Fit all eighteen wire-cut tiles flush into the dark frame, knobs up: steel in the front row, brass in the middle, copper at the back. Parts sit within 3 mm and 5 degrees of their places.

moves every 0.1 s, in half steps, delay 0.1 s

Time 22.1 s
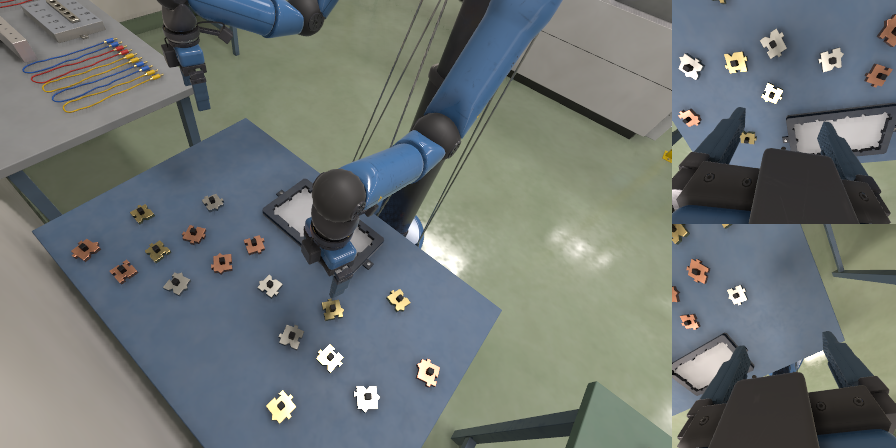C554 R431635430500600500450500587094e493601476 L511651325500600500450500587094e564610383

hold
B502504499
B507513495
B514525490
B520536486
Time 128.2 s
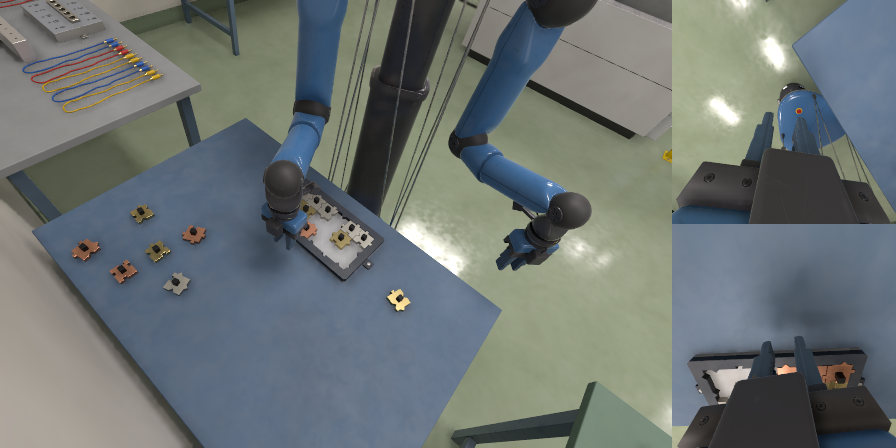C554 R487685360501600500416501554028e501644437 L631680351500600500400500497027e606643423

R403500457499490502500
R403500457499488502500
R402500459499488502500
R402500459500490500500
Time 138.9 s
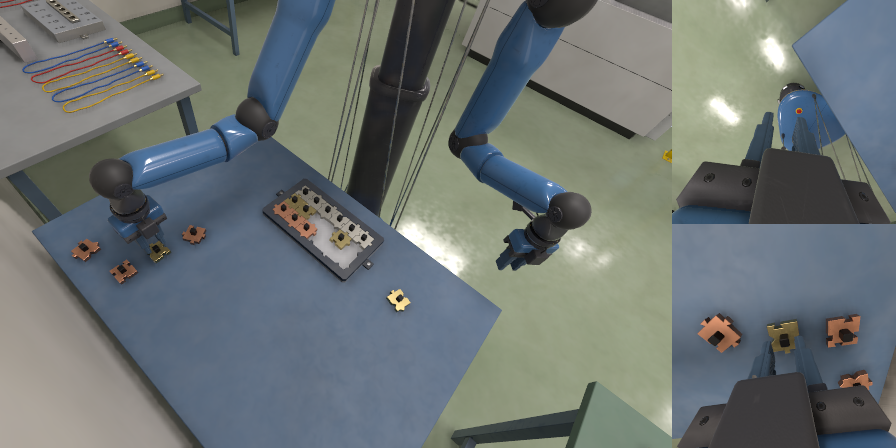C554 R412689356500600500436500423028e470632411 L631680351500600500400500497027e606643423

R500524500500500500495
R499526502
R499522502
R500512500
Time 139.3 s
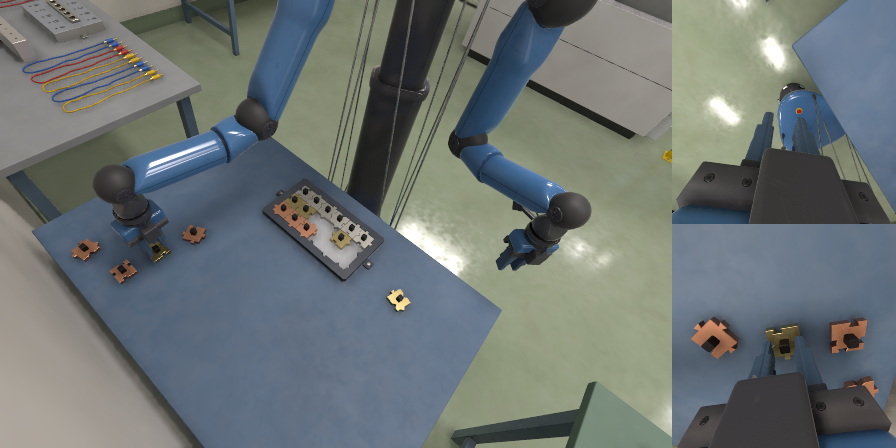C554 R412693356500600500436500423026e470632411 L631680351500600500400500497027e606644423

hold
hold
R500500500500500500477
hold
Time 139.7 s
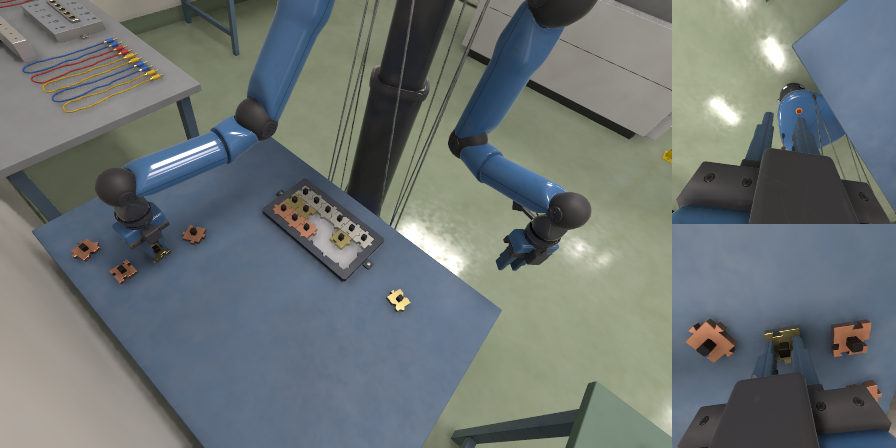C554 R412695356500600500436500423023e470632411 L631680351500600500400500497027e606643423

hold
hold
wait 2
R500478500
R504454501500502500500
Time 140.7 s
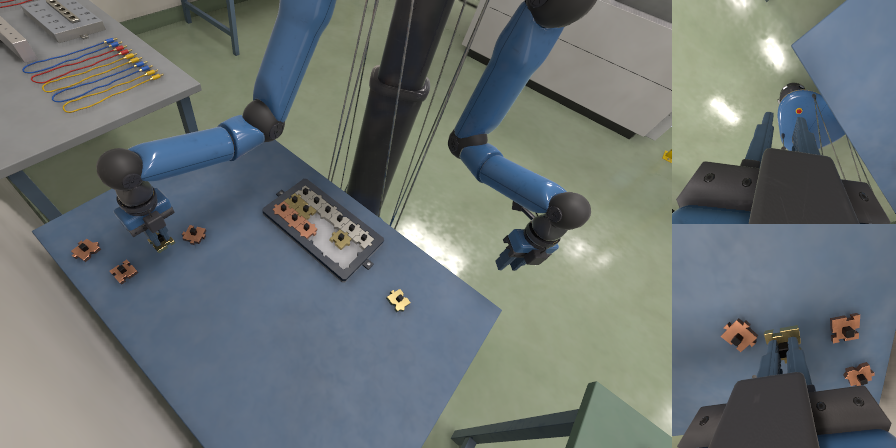C554 R419681357500600499430499428013e474634413 L631680351500600500400500497027e606644423

R600492507501536498500
R603498506501542498500
R603500506501544498500
R603500506500544500500
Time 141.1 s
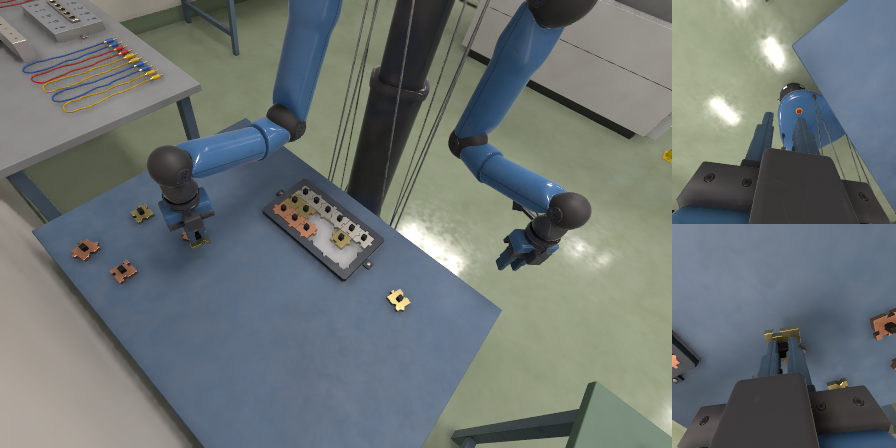C554 R441679358500600500413500451013e486640420 L631680351500600500400500497027e606644423

R605500508500544500500
R603500506498544499500
R603500506500544497500
R603500506501544498500
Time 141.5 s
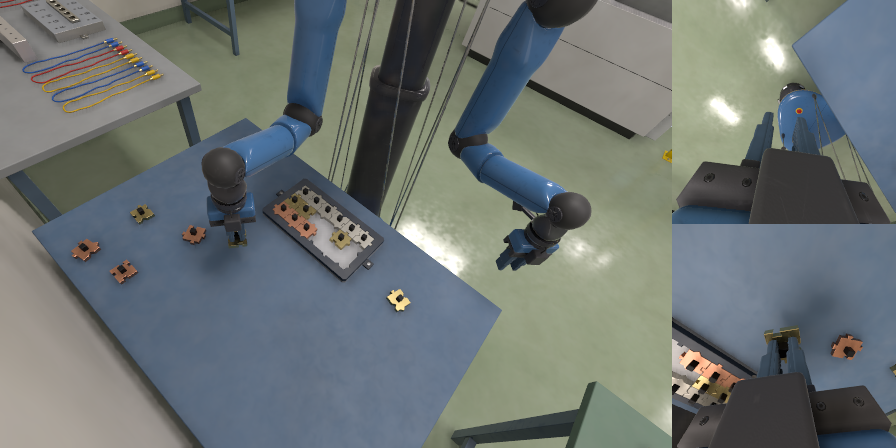C554 R464679360499600500402499482013e496643429 L631680351500600500400500497027e606644423

R602500508501544498500
R602500508498544499500
R603500506498544499500
R603500506501544498500
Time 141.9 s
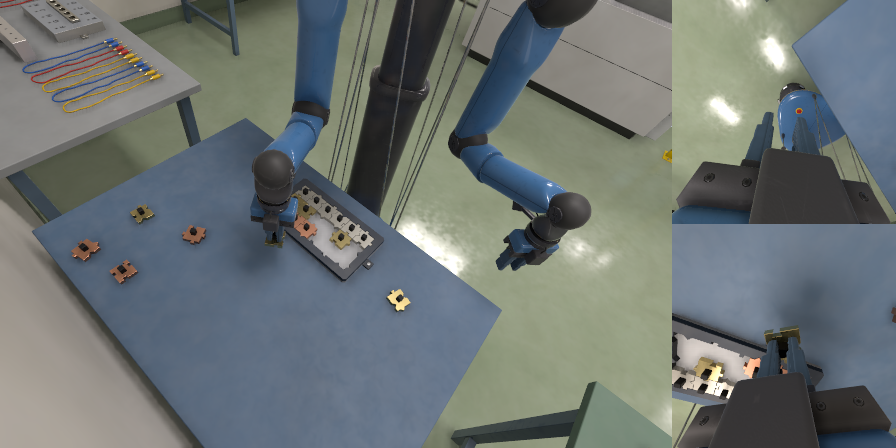C554 R487679362499600500401499516013e501643436 L631680351500600500400500497027e606643423

R603500506501544498500
R603500506498544499500
R601500505498542499500
R601500505501538498500
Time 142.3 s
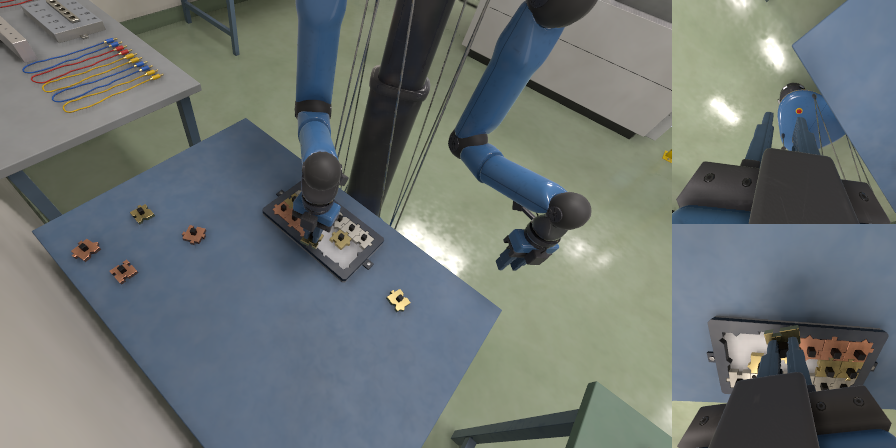C554 R507679363499600500410499544013e502644440 L631680351500600500400500497027e606643423

R601504505501532498500
R596510506498524499500
R573524505498514499500
R549536504
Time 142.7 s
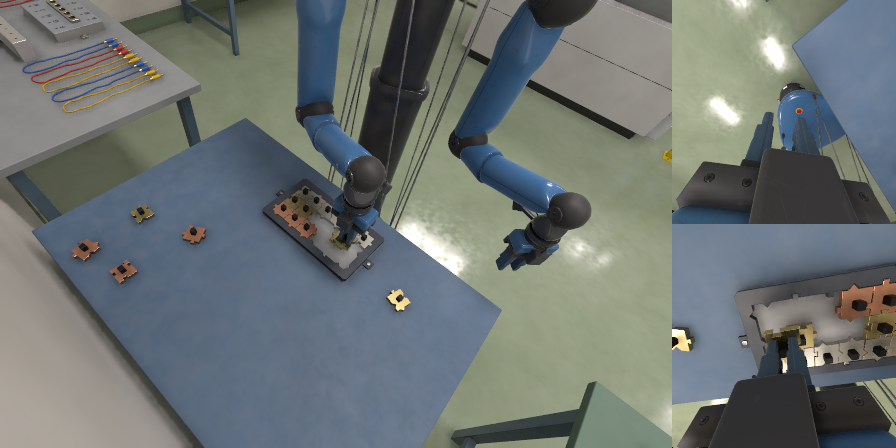C554 R530681365499600500424499565013e503644437 L631680351500600500400500497027e606643423

R526538500501502498500
R508530499
R500516500
hold
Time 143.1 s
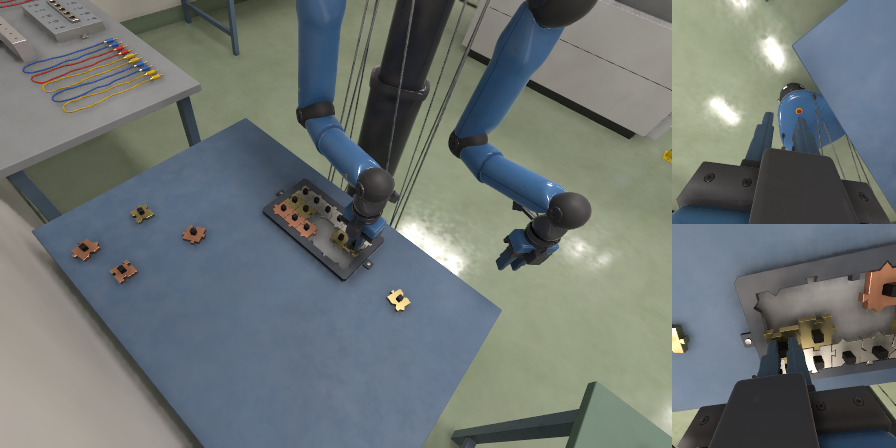C554 R535688365499600500425499566013e504643437 L631680351500600500400500497027e606644423

hold
hold
R500502500
R500506500498500499500
R500510500
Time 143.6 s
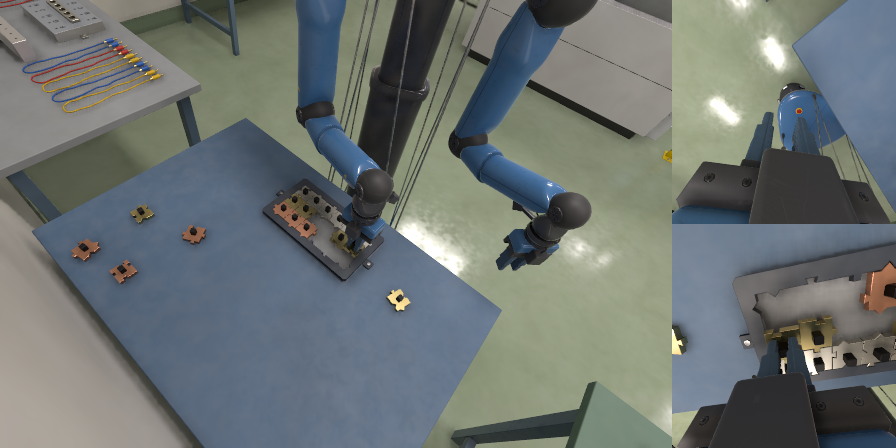C554 R535690365500600500425500566013e504644437 L631680351500600500400500497027e606643423

R500512500
R500512500
R500510500
R500506500
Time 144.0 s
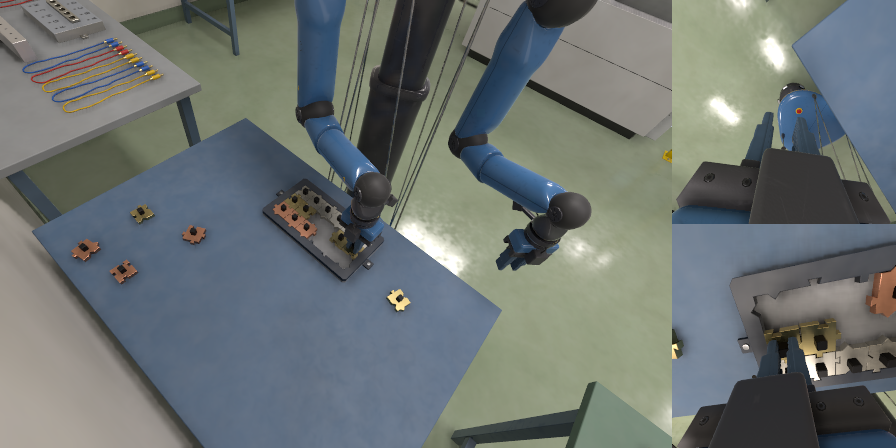C554 R535692365500600499425500566013e503644438 L631680351500600500400500497027e606643423

hold
hold
R500500500500500500515
hold
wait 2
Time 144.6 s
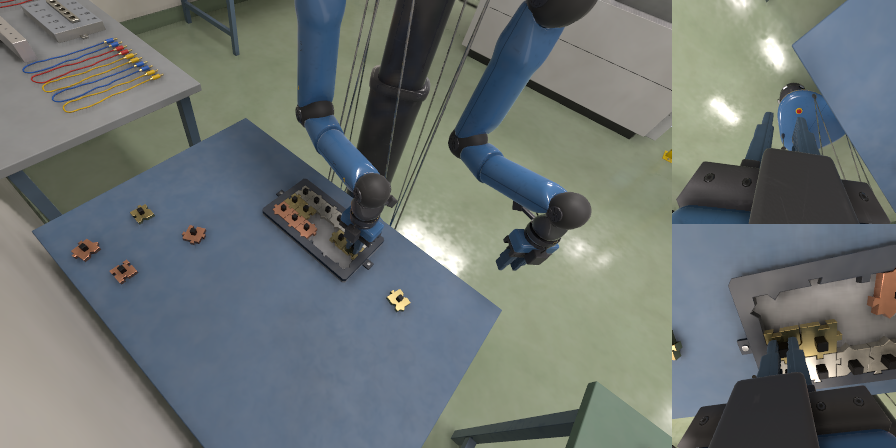C554 R535693365500600499425500566020e503644438 L631680351500600500400500497027e606643423

hold
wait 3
R495478503
R483458505
R450462508
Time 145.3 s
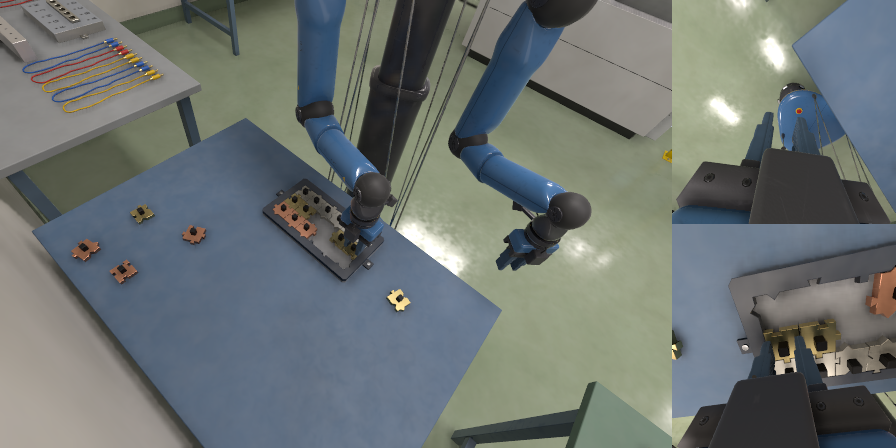C554 R535691365500600499425501566028e503644438 L631680351500600500400500497027e606644423

R414474510
R398488515
R394498517502502501500
R392500515
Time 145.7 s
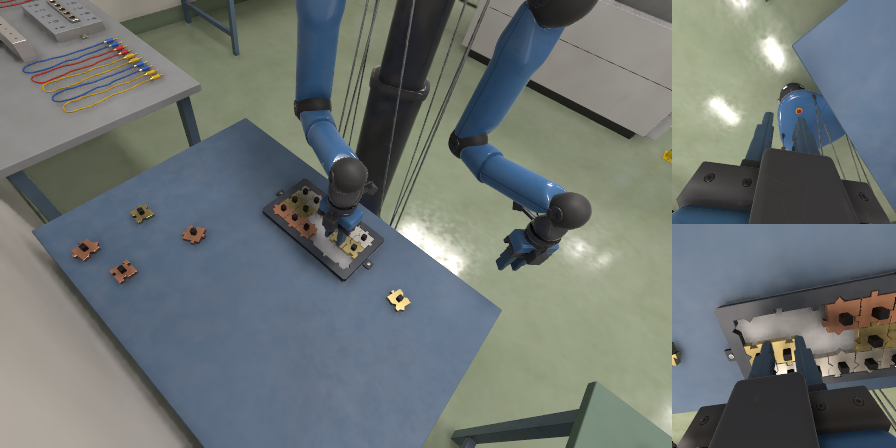C554 R521685366501600499425501566028e501644444 L631680351500600500400500497027e606644423

R393500514
R395500515499502502500
R393500514
R392500515500502503500
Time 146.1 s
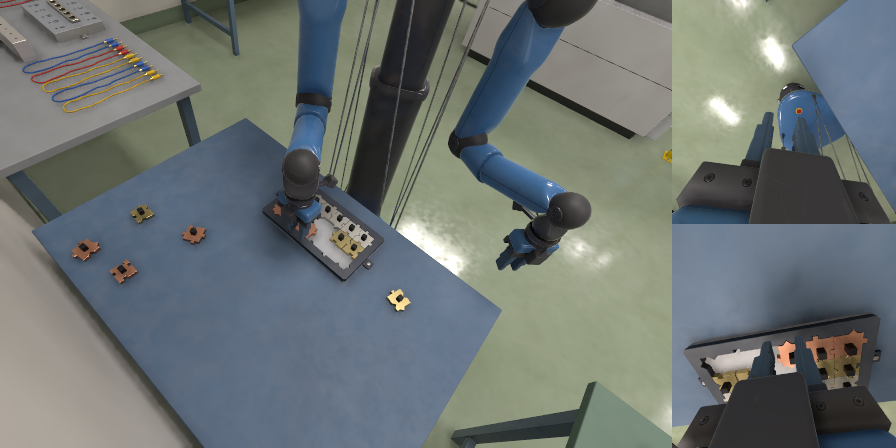C554 R495685370501600499426501567028e503643448 L631680351500600500400500497027e606644423

R392500515
R391500514502502501500
R392500513
R393500514500502503500
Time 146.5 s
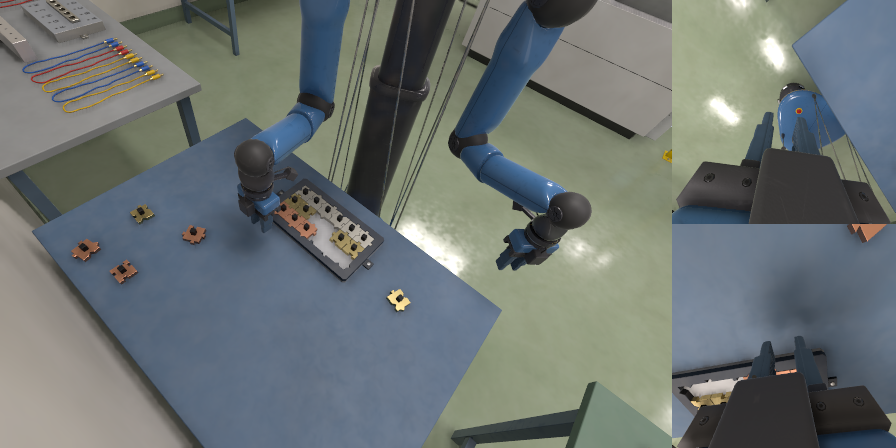C554 R471685373501600499427501568028e503644444 L631680351500600500400500497027e606643423

R392500515
R392500515
R391500514502502501500
R391500514
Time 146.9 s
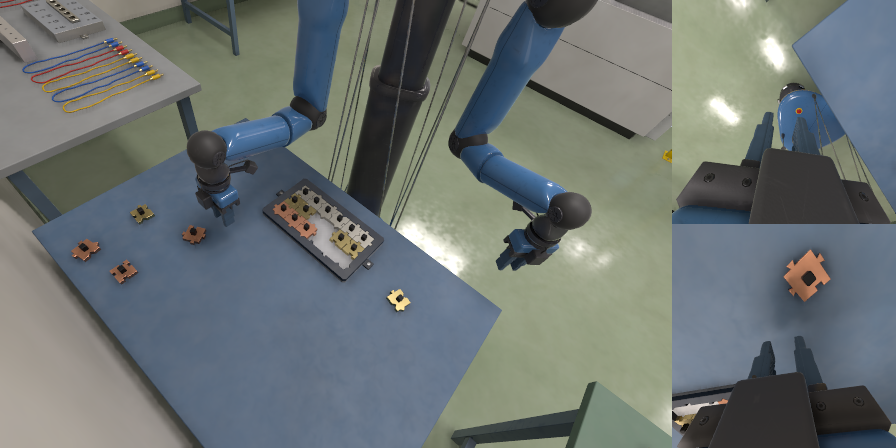C554 R448685376501600499427501569028e498643436 L631680351500600500400500497027e606643423

R392500515
R392500515500502503500
R391498514
R393498514
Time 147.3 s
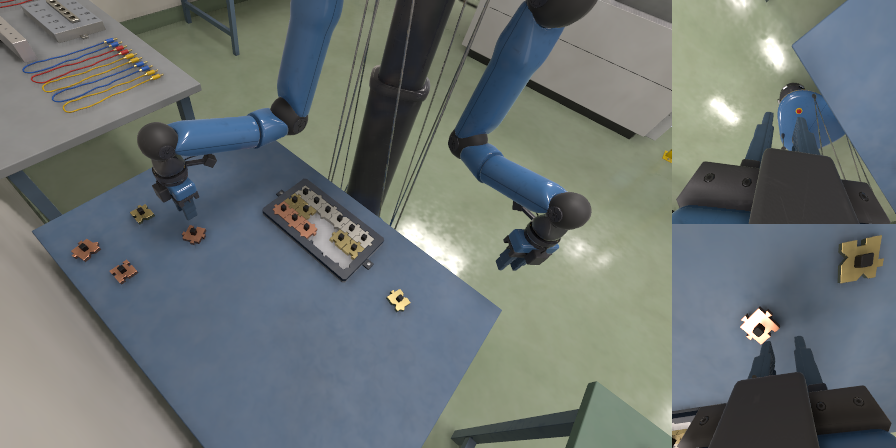C554 R424685380501600500428501570028e485641428 L631680351500600500400500497027e606644423

R398500515500502500500
R410504512
R426510509
R451516506500500503500
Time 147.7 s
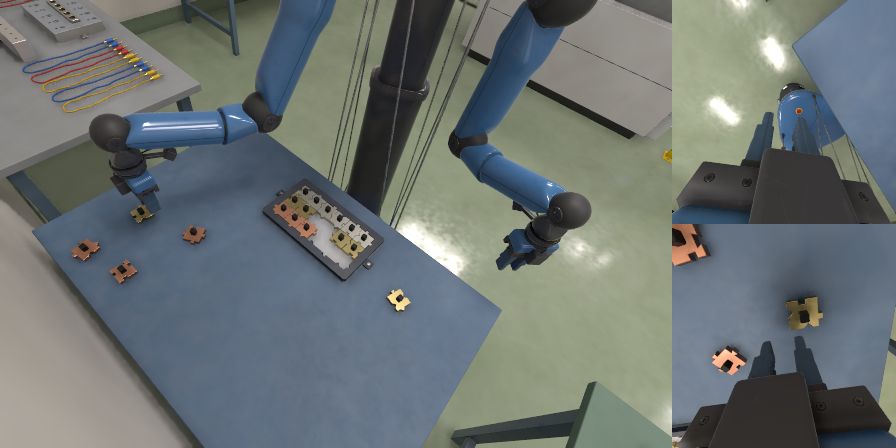C554 R402686382501600500429501570028e470636422 L631680351500600500400500497027e606643423

R473518504
R489510501
R497502500
hold
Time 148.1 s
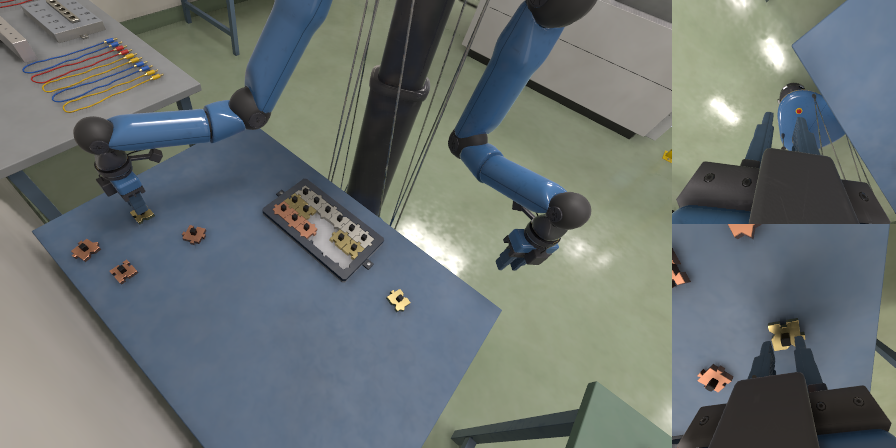C554 R394689383500600500429501570028e465633421 L631680351500600500400500497027e606643423

hold
R499514502
R499526502500500500495
R499526502
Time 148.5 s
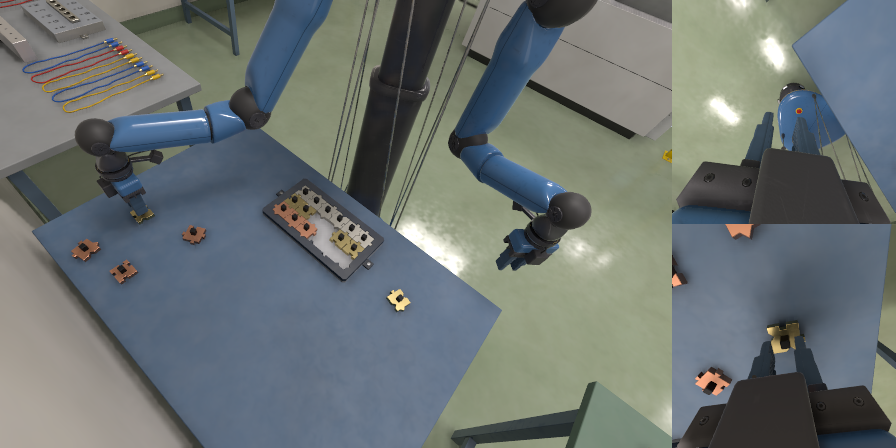C554 R394690383500600500429500570028e465633421 L631680351500600500400500497027e606643423

R500522500
R500512500
hold
hold
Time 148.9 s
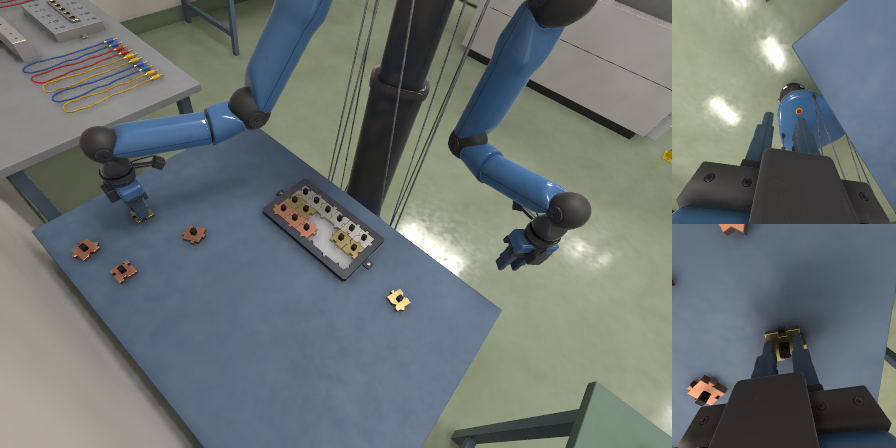C554 R394695384500600500429500570023e465633421 L631680351500600500400500497027e606644423

R502500501500500500477
hold
R500500500
hold
hold
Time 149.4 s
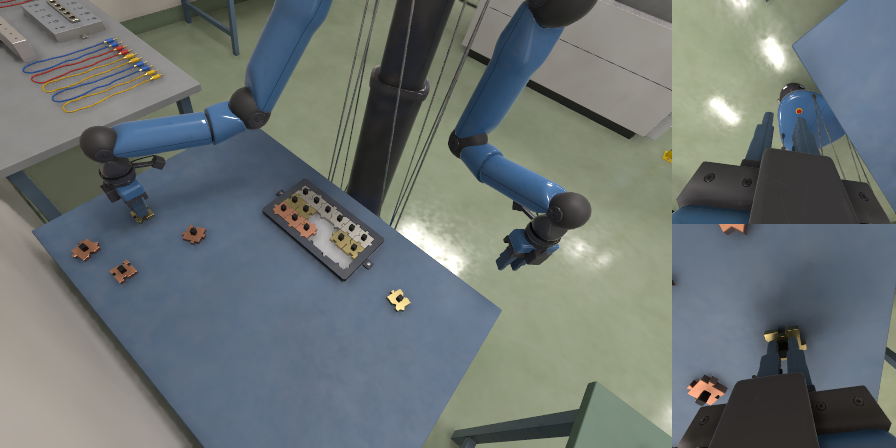C554 R394695384500600500429500570013e465633421 L631680351500600500400500497027e606643423

hold
R500478500
R506452499
R524434499500494500500
R550432499500488500500
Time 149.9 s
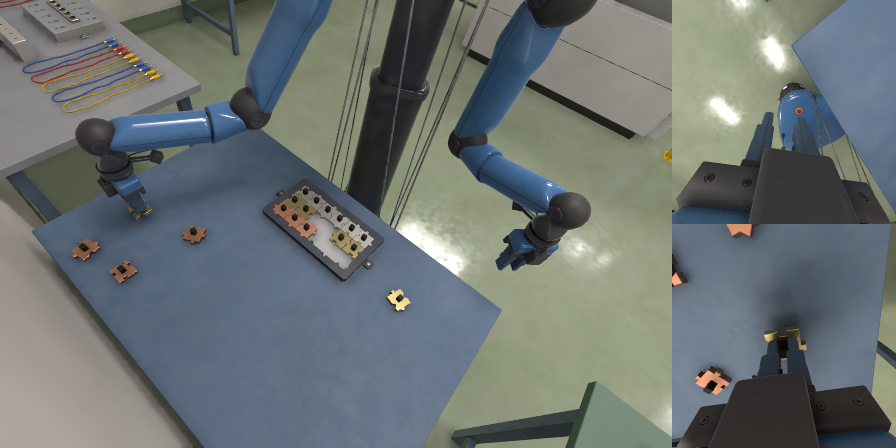C554 R395688383500600500428500570013e465634421 L631680351500600500400500497027e606644423

R577450498500480500500
R596476496501470498500
R602492495501462498500
R602498495500458500500
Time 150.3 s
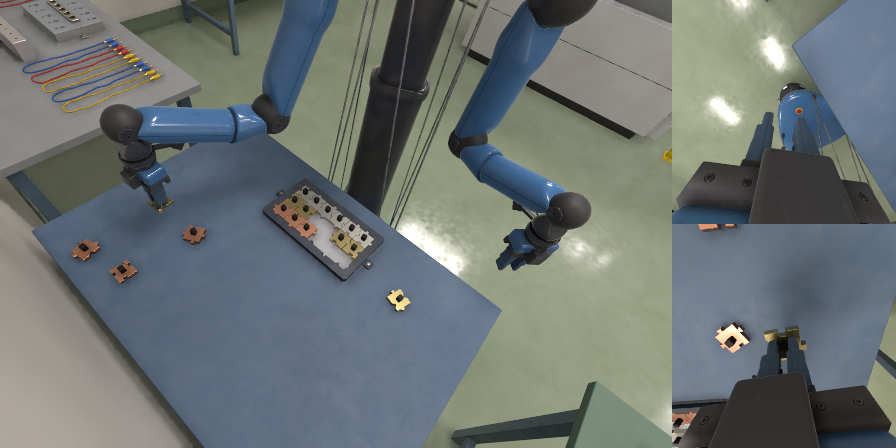C554 R410679383500600500419500558013e476638425 L631680351500600500400500497027e606644423

R602500495500456500500
R603500496501454498500
R603500496500454497500
R603500496500456497500
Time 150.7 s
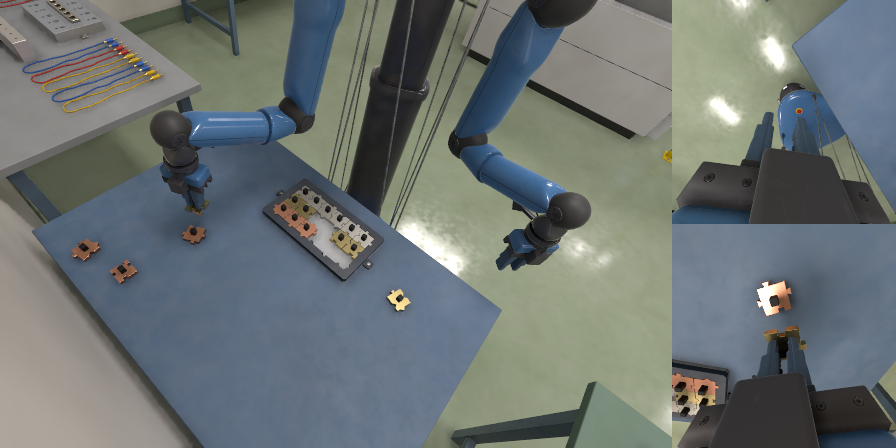C554 R436679382500600500403499524013e491643432 L631680351500600500400500497027e606644423

R603500496500456500500
R605500495500454500500
R602500495500454497500
R602500495500456497500
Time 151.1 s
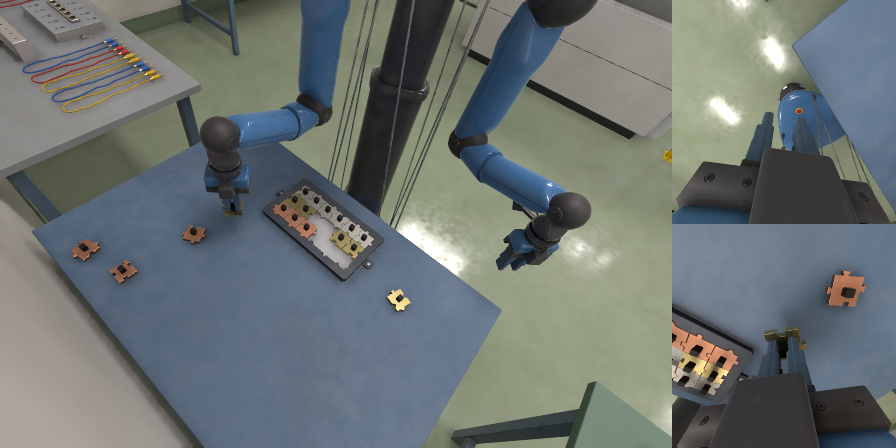C554 R459679381499600501400499490013e503644442 L631680351500600500400500497027e606644423

R602500495498456499500
R602500495498454499500
R603500496500454497500
R605500495500456497500
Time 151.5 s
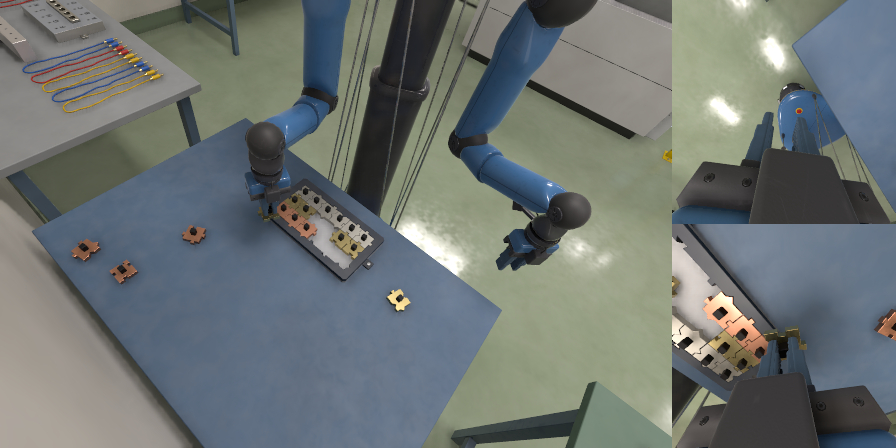C554 R481679381500600500410500457013e506643452 L631680351500600500400500497027e606643423

R605500495500458497500
R602500495500460500500
R600502494500468500500
R595510495500476497500
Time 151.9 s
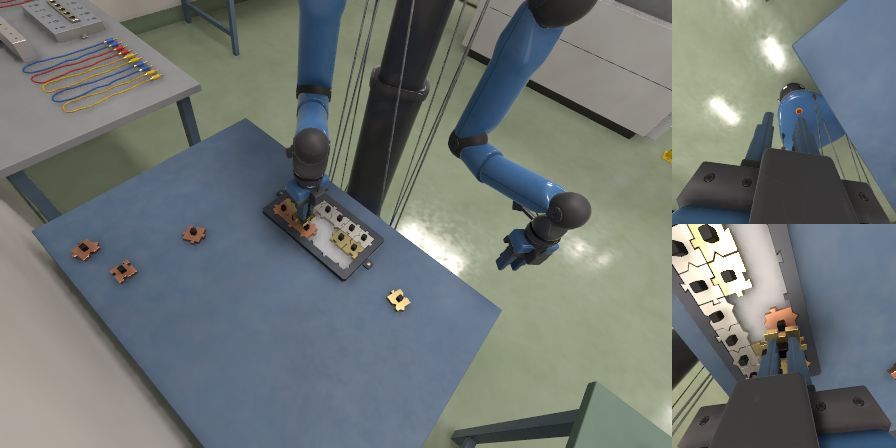C554 R504680380499600500427499431013e502642457 L631680351500600500400500497027e606643423

R575524497500486497500
R551536498500494497500
R525538497
R508530499
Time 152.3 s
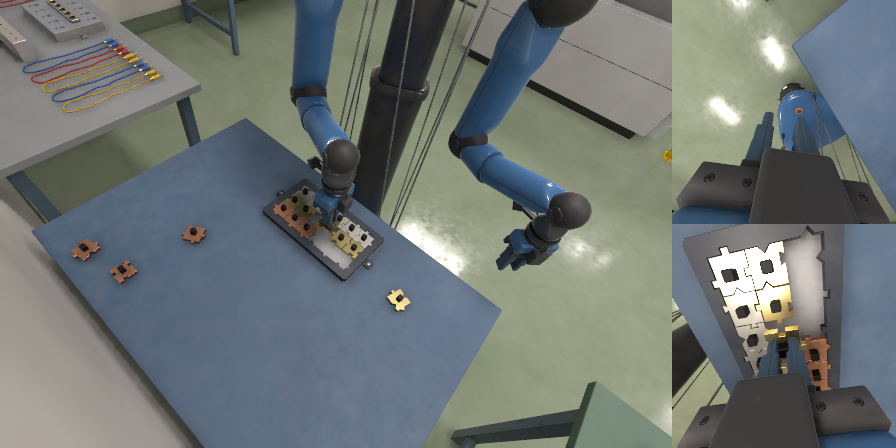C554 R518686379500600500434500425013e498642455 L631680351500600500400500497027e606644423

R502516501
R500504500
hold
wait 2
R500502500
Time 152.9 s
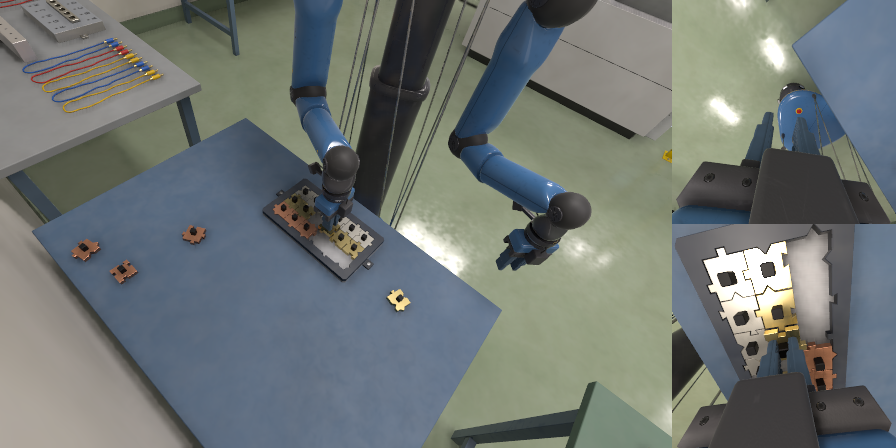C554 R518689379501600500434501425013e498642456 L631680351500600500400500497027e606643423

R500506500
R500510500
R500512500
R500512500
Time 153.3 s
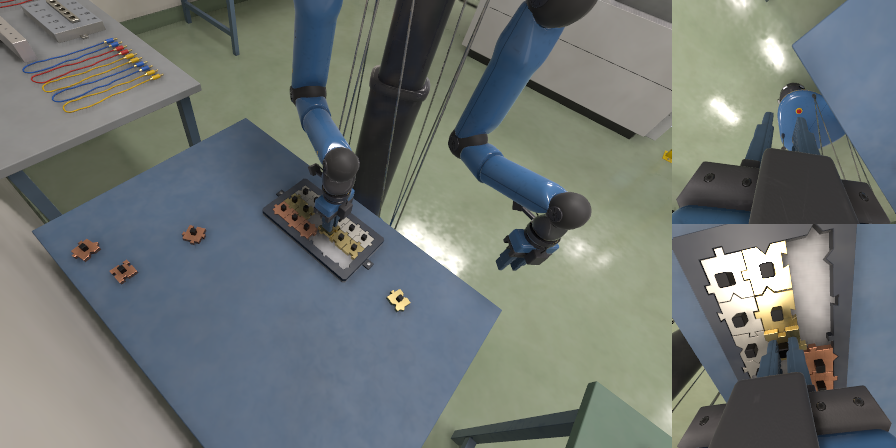C554 R518690379501600500434501425013e498642456 L631680351500600500400500497027e606643423

R500510500
R502506501
hold
hold
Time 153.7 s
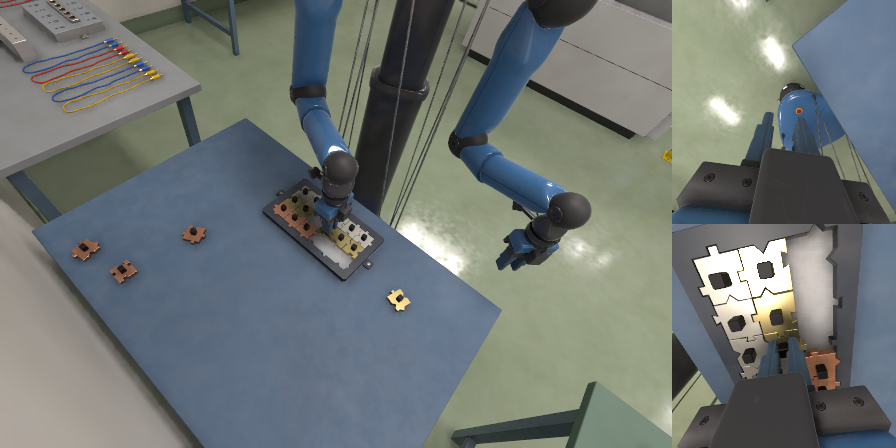C554 R518693379500600500434501425013e498642456 L631680351500600500400500497027e606643423

R500500500
R500502500500500500515
hold
hold
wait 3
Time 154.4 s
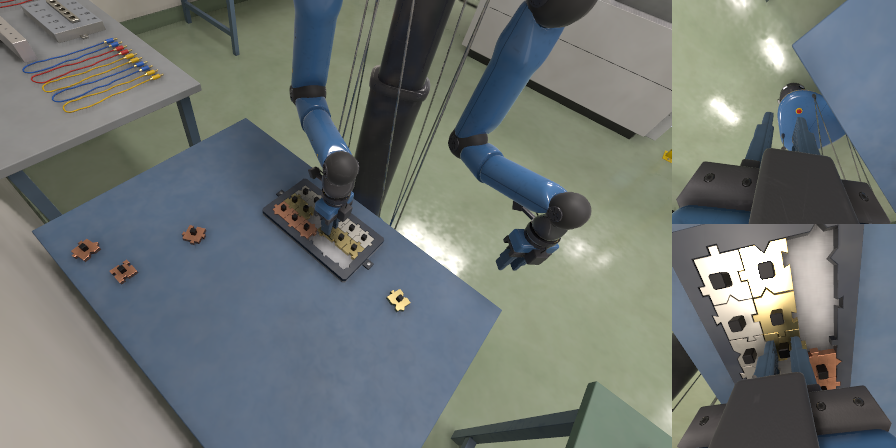C554 R519693379500600500434500425027e498642456 L631680351500600500400500497027e606644423

hold
hold
R503478497
R509458489
R531460466500504500500
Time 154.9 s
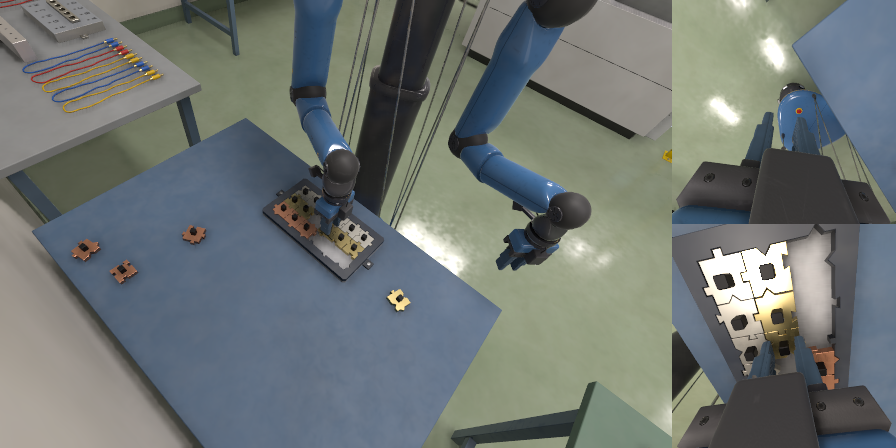C554 R519690379500600500434500425028e498642456 L631680351500600500400500497027e606644423

R554474440500508500500
R566486428502510501500
R569496425502512501500
R569498425500514500500
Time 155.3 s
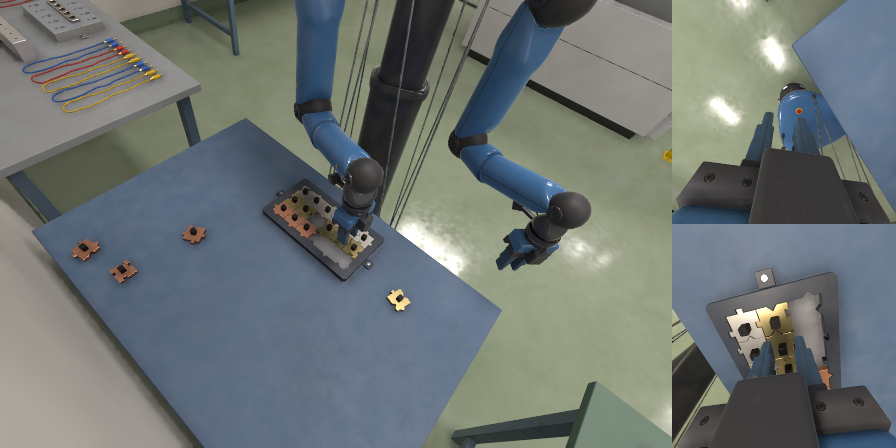C554 R531685366500600500429500429028e502644441 L631680351500600500400500497027e606644423

R568498426498514499500
R568498426498514499500
R568500426498516499500
R566500428498514499500
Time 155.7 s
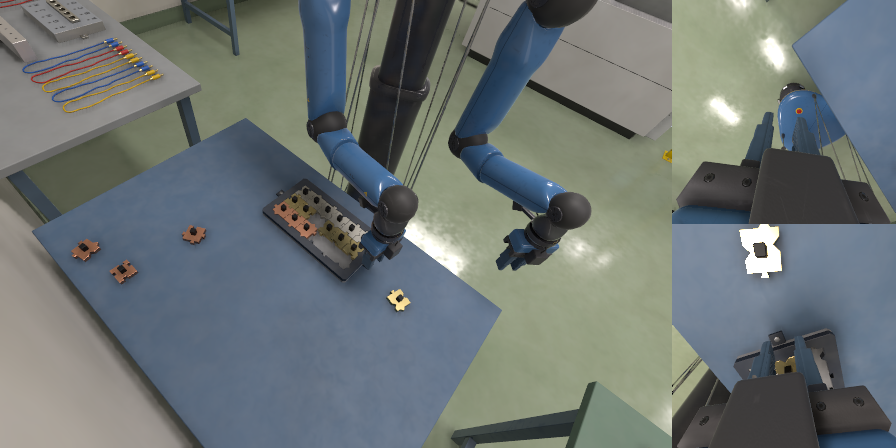C554 R547685349499600500422500438028e511641422 L631680351500600500400500497027e606644423

R562500430498512499500
R555504439500510500500
R545510451500506500500
R529516467
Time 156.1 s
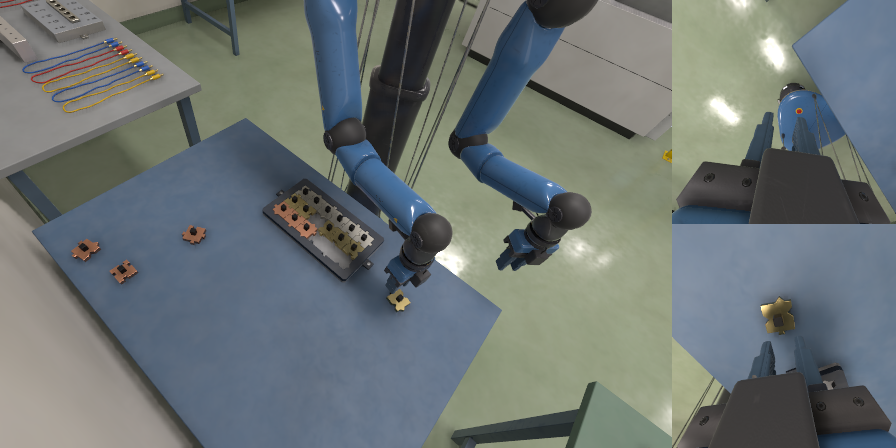C554 R559686336499600501417500445028e521634406 L631680351500600500400500497027e606643423

R514518483
R505512494
hold
hold
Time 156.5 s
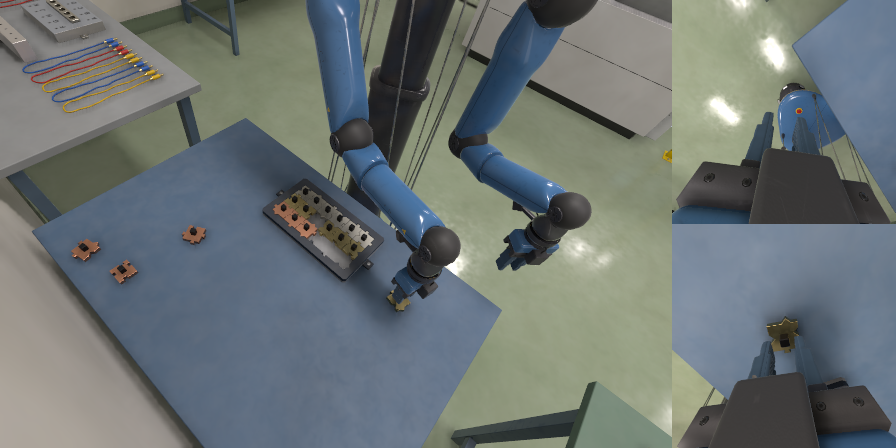C554 R563689331499600500416500445028e525631400 L631680351500600500400500497027e606643423

hold
R500512500498502499500
R498524499498502499495
R497526500
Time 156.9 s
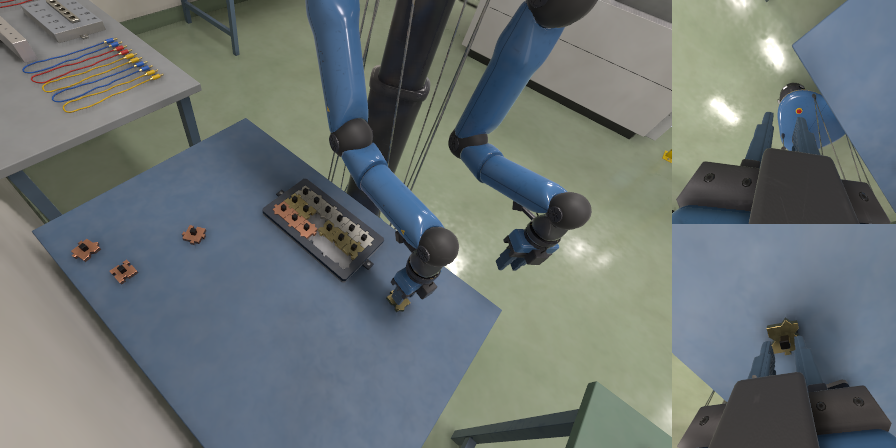C554 R563691331500600500416500446028e524631401 L631680351500600500400500497027e606643423

R500522500
R500512500
hold
R499500502
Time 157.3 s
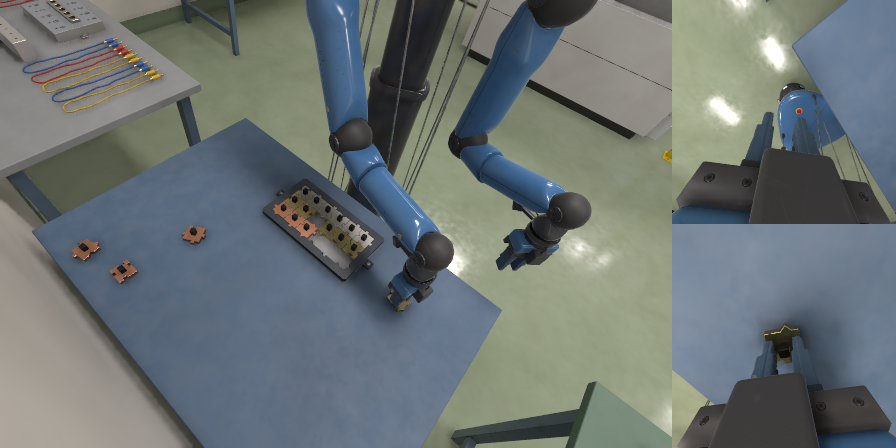C554 R563695331500600500416500446023e524631401 L631680351500600500400500497027e606644423

R499500502500500500477
hold
hold
hold
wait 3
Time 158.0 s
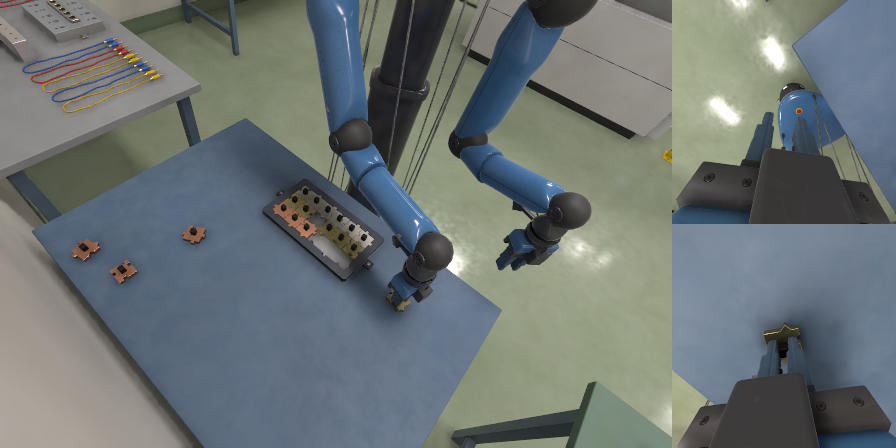C554 R563695331500600500416500446013e524631401 L631680351500600500400500497027e606644423

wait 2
R503498500
hold
R500498500
hold
R499494502
R499476502
